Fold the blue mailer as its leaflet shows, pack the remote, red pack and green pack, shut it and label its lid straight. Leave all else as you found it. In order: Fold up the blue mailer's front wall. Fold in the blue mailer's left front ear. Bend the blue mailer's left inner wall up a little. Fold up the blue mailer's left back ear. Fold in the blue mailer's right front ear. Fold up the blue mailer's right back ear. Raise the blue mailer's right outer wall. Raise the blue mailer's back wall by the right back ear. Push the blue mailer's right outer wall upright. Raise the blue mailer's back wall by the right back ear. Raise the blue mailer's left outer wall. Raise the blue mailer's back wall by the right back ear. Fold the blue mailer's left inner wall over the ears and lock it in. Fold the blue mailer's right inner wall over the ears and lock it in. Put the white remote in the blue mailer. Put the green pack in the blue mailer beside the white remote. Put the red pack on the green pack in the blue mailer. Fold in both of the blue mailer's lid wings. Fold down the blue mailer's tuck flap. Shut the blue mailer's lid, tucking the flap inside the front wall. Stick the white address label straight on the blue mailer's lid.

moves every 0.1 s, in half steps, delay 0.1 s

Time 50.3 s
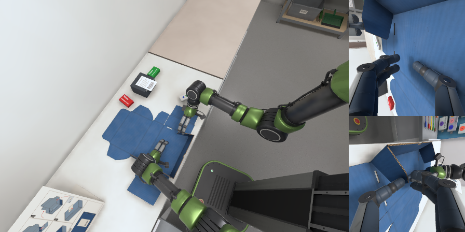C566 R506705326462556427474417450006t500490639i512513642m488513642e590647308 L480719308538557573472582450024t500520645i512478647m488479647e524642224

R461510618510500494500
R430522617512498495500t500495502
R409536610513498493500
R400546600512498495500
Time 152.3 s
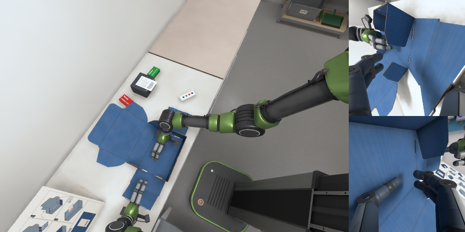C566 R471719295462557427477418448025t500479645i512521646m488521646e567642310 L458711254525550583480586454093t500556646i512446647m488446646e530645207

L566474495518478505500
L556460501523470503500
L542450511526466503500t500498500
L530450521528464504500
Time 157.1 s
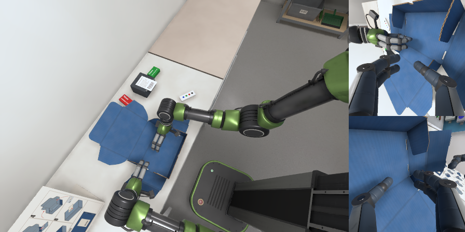C566 R475702307465566434476425439033t500471647i512521646m488521646e573644310 L464688280519559578472580447026t500522646i512479646m488479647e536646210

R526466637534500496500 L547594610486510492500
R519482638533500498500t500503499 L548600604485508494500
R509496626529500497500 L550602593483508493500
R505506605524500497500 L547600580484508496500
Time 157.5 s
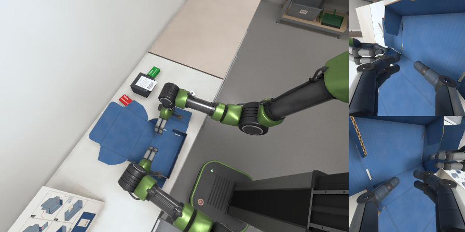C566 R478698326466576445475436428027t500477646i512521646m488521646e573644312 L470702295525564573472577442026t500522646i512479646m488479647e532645215

R502508567 L537590558486506497500
R502506535 L525580534488504498500
L514568517491502500500
L507556504
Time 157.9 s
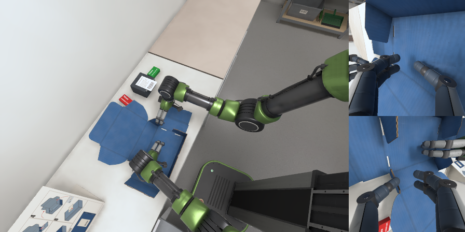C566 R478700338467581451474442423026t500478645i512521646m488521646e571643315 L475716305529568567472573437026t500522646i512479646m488479647e527643222

L503536499
L502522496
L504514497t500508502
Lt500512503
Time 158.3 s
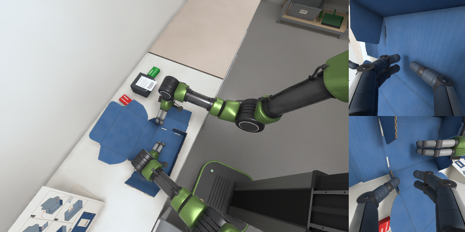C566 R478699338467581451474442422026t500478645i512521646m488521646e570643315 L475721305529570566471572437017t500513642i512479646m488479647e525642225

Lt500514504
Lt500517505
R501502503502500501500 Lt500519506
R500512516504500500500 L503512499t500521506
R498524529505498498500 L502514501t500522506
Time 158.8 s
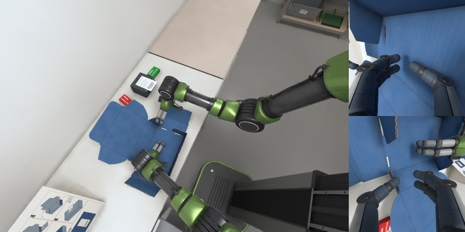C566 R478700338467581452474443422026t500478645i512521646m488521646e570643315 L475721305529570566471572436018t500514642i512479646m488479647e525642225

R486536526 Lt500524506
R474538511502498501500 Lt500526506
R469528481499498506500 Lt500527506
R468514453496498512500 Lt500529506
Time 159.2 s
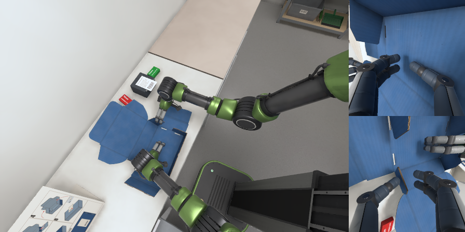C566 R476705341467582453475444421026t500478645i512521646m488521646e567641317 L475721305529570566471571436018t500514643i512479646m488479647e525641225

R470506438495498518500 Lt500531506
R468508433493498521500 Lt500533506
R464518440492496523500 L504516497t500534506
R460528449490496522500 Lt500535505
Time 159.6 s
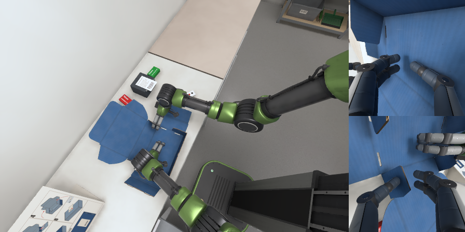C566 R471706332461577450481440422026t500478645i512521646m488521646e568642315 L475721306529570566471572436019t500515643i512479646m488479647e524641225

R456536463490496522500 Lt500536505
R459538475491496520500 Lt500537504
R472530485 Lt500537504
R483518493 Lt500538504
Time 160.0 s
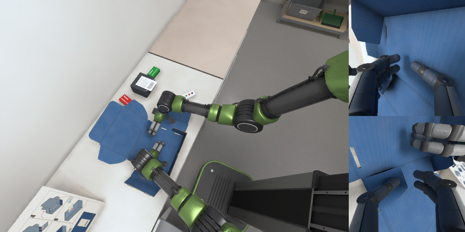C566 R464712326453569445491434425026t500478645i512521646m488521646e566642315 L475720306529570566471572436020t500516644i512479646m488479647e524641225

Lt500539503
hold
hold
hold
hold
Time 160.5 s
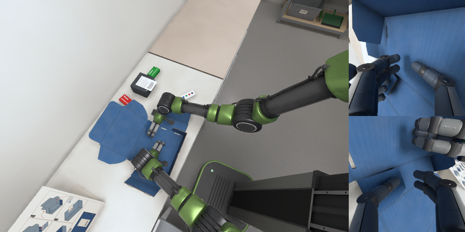C566 R463713325452568445492434425026t500478645i512521646m488521646e566641315 L475720306529570566471572436022t500518644i512479646m488479647e524641225

R498500499
hold
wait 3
R496502500
R493504501
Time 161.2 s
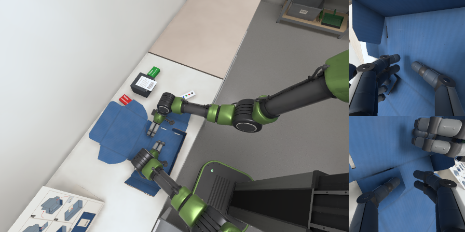C566 R463713325452568445491434425026t500478645i512521646m488521646e566641315 L475720306529570566471572436022t500518644i512479646m488479647e524641225

hold
hold
hold
hold
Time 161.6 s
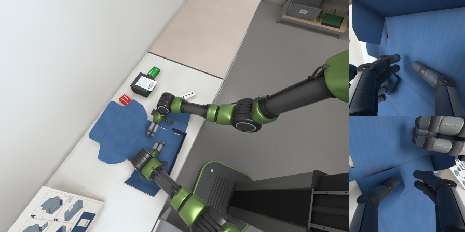C566 R462713325453568445491434425026t500478645i512521646m488521646e565641315 L475720306529570566471572436022t500518644i512479646m488479647e524641225

R508484507507508492500
R517470514511514483500
R523466521517524477500t500499501
R520472522521528473500
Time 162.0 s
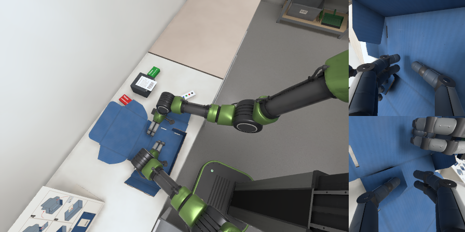C566 R464711327454572449485437424026t500478645i512521646m488521646e566642314 L475720306529570566471572436022t500518644i512479646m488479647e524641225

R515482522524530472500
R512486520525528470500
R508492523529520468500
R507496524532510467500t500501499
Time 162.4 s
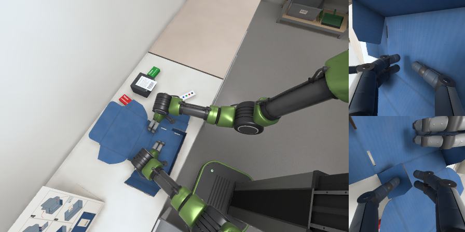C566 R467707331460586468462453420027t500477646i512521646m488521646e565641312 L475720306528570566471572436022t500518644i512479646m488479647e524641226

R505502528532498465500
R505506528530490466500
R504506527527484467500
R503506524523482469500
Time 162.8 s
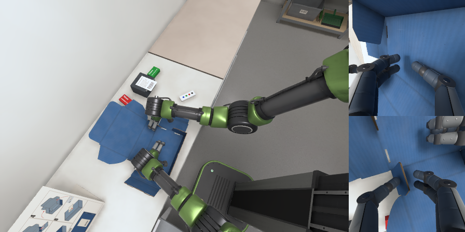C566 R469708335475595481458472414026t500478645i512521646m488521646e559639312 L475720306529570566471572436022t500518644i512479646m488479647e524641225

R502504517517486477500
hold
hold
hold
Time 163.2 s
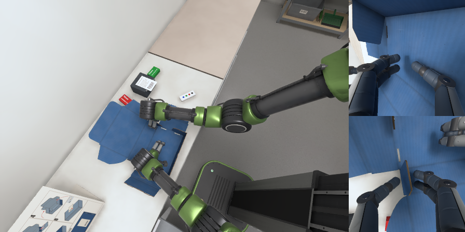C566 R470709338487598488461484409026t500478645i512521646m488521646e553636312 L475720306529570566471572436022t500518644i512479646m488479647e524641225

hold
R498502499504502497500t500504500i500496500m500496500
R496502498506506497500
R493502496507510495500t500505500i500496500m500496500
R494502494507510495500t500505500i500496500m500495500
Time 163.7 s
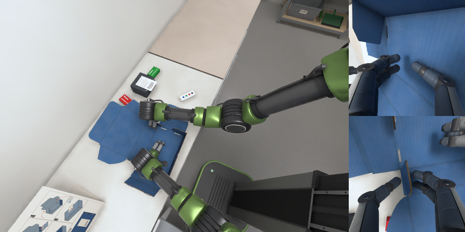C566 R470709338488599490461486409021t500481645i512518646m488518646e552636312 L475720306528570566471572436022t500518644i512479646m488479647e524641225

R494502494507510495500t500505500i500496500
R494504494507510495500t500505500i500496500m500495500
R495502497507510495500t500505500i500495500m500495500
R497502501507508495500t500505500i500495500m500495500
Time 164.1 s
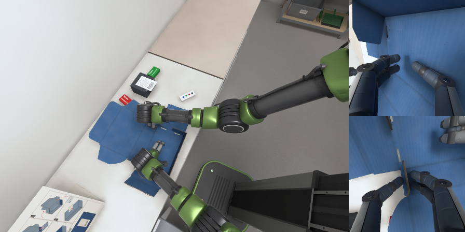C566 R469709337490599495455491411011t500486645i512514646m488514646e549634311 L475720306529570566471572436022t500518644i512479646m488479647e524641225

R499502502506508497500t500505500i500495500m500495500
R501502503505506496500t500505500i500495500m500495500
Rt500499500i500495500m500495500
Rt500504498i500497498m500496498
